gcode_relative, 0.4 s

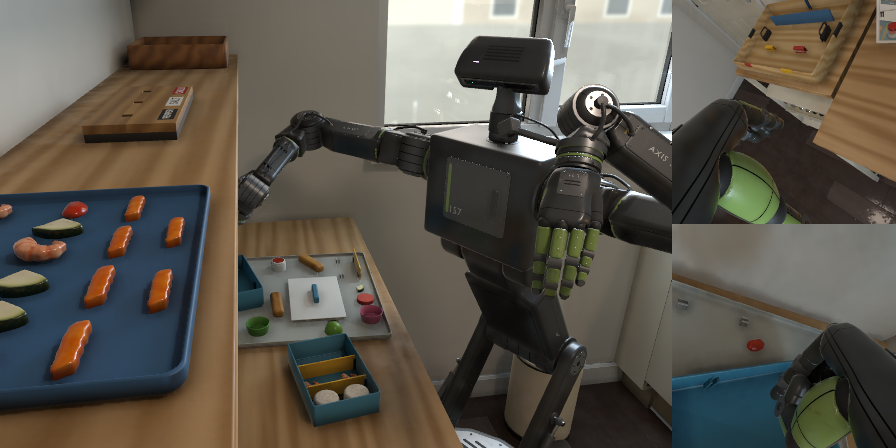R 480 -476 92, 0 0 -100, 55 -84 0, 0, tips 21 44 81, 17 48 124, 6 43 75, -10 40 66, -22 39 60. L 376 333 375, -1 1 -100, -90 -43 0, 96, tips 15 12 123, 21 -106 124, 4 -106 125, -13 -107 122, -28 -104 102. Base. Camera 1042 683 740, -58 -71 -40, -77 63 0

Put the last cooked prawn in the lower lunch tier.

T1 G91 G1 X-0.1 Y0.3 Z0.2
T2 G91 G1 X-0.2 Y0.4 Z0.0
M100 (base) -4.4 -2.8 -8.0
